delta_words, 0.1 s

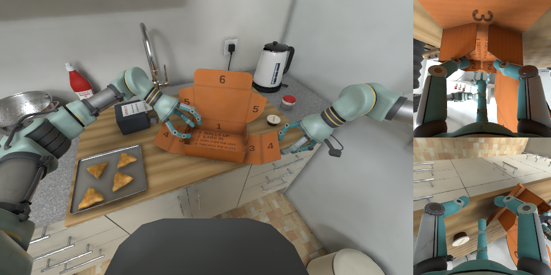R 283 455 381, -47 88 8, -87 -48 15, 54, tips 0 -35 147, 30 17 146, -30 17 147. L -52 417 442, 74 65 -17, -17 44 88, 52, tips 0 33 147, 31 -17 147, -29 -17 147. Base. Head 0 47. Camera 527, 0 73 68, 100 0 0

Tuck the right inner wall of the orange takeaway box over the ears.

R left 14 up 5 away 2 tipleft 4 open 2t500499500i501500500m499501500 L right 1 down 5 near 1 tipnear 1 open 4t500503501i502501500m500500500 B500500500 E499500
